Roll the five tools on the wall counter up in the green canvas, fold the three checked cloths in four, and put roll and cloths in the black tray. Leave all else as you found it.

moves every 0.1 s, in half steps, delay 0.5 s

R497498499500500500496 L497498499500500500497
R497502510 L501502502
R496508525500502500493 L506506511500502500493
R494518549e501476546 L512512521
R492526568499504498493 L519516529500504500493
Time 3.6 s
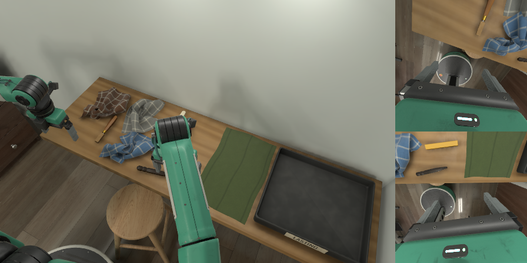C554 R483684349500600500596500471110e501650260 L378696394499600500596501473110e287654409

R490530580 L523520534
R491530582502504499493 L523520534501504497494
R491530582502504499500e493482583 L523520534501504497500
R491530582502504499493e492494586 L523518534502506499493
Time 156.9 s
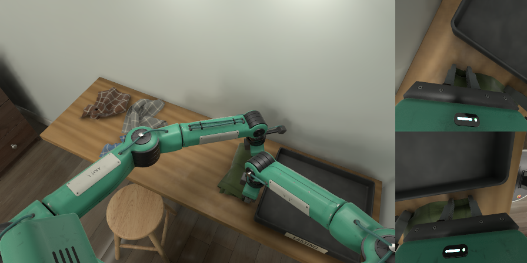C554 R545731352500600500456500410036e591640279 L560732391524597498494499400025e457671365

L497500499500500500500
hold
R499504498499500498496 L497500499500500500497
hold
hold
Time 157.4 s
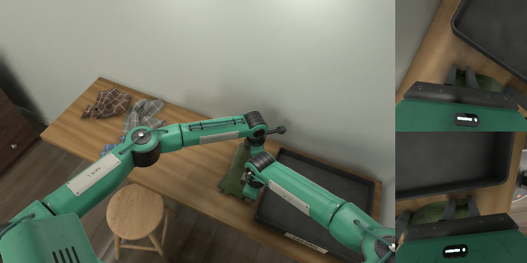C554 R545731352500600500456500410031e591640279 L560732391524597498494500400022e457671365

hold
R499504498500500500495 L497500499500500500496
hold
L498500501
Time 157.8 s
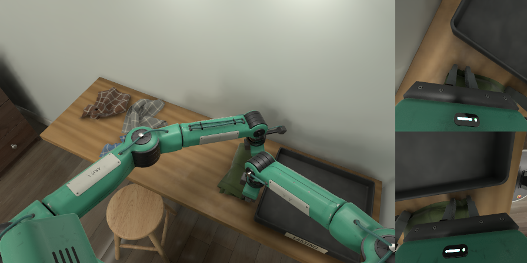C554 R545731352500600500456500410027e591640279 L560732391524597498494499400020e458671365

hold
R499504496500500500495 L497500499502500499497
hold
hold
L498500501
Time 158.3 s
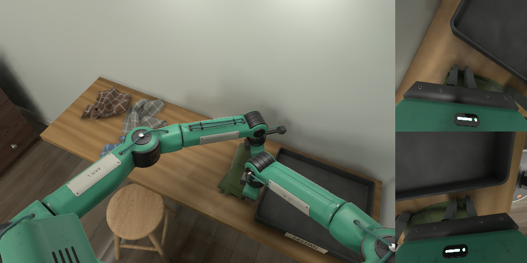C554 R545731352500600500456500410023e591640279 L560732391524597498494499400016e458671364

R499502498497500499495 L498500501500500500497
L497500499500500500506
R497504499 L496500499500500500490
hold
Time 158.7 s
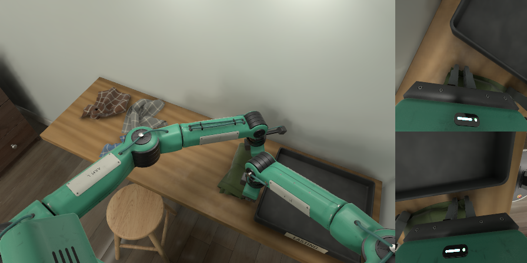C554 R545731352499600501456500410018e591640279 L560732391524597498494500400013e458671365

L497500499499500498510
R497502497500500500497 L497500499499500498508
R497502497500500500497
R499504498500500500497
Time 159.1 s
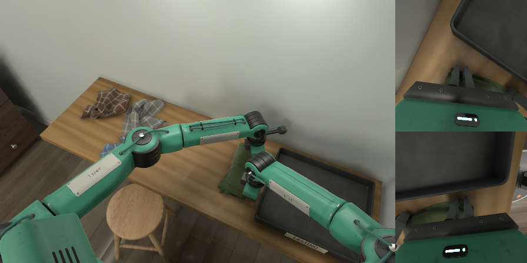C554 R545731352500600500456500410013e591640279 L560732391524597498494499400009e458671364

hold
L497500499500500500497
hold
L499498498500500500507
